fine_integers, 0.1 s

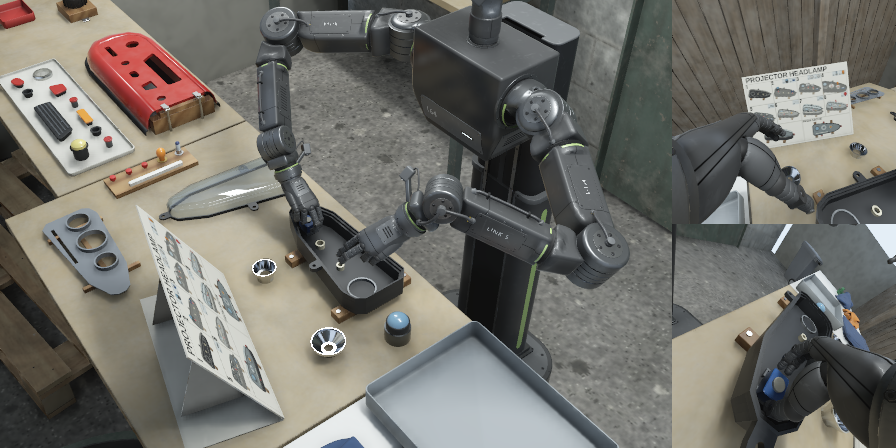R 417 -148 51, 3 -1 -100, -3 100 -1, 42, tips 13 11 104, 20 66 105, 6 66 104, -9 34 53, -19 33 47. L 499 173 263, -1 -54 -84, -100 2 0, 81, tips 13 8 104, 20 -85 105, 5 -87 105, -9 -34 56, -18 -33 51. Base. Camera 1158 1053 1311, -42 -61 -67, -81 58 -3
41655,-14823,5073,-516,31151,-87,4212,1271,1102,10424,2016,6564,10508,581,6584,10448,-875,3430,5330,-1873,3348,4676,49854,17310,26258,18776,-19099,5510,8060,1273,827,10387,1973,-8514,10514,525,-8721,10525,-864,-3350,5579,-1835,-3326,5059,0,0,0

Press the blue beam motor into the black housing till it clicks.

41687,-14912,8162,-457,31230,-52,4219,1009,1124,10423,1974,6594,10510,482,6654,10546,-879,3433,5439,-1822,3344,4794,47736,19091,24617,17992,-19962,5015,7626,1265,562,10421,1979,-8193,10530,528,-8448,10526,-837,-3415,5537,-1818,-3328,5052,1,-11,-3
